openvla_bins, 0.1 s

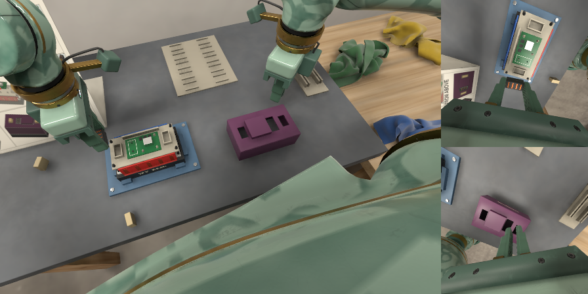R 122 -115 455, 0 47 88, 52 -75 40, 9. L -233 -21 407, -1 47 88, 39 81 -43, 35. Base. Head -29 62. Camera 472, 0 -47 -88

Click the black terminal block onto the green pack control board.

128 128 128 128 128 128 22 137 129 133 128 130 131 60 128 128 128 128 128
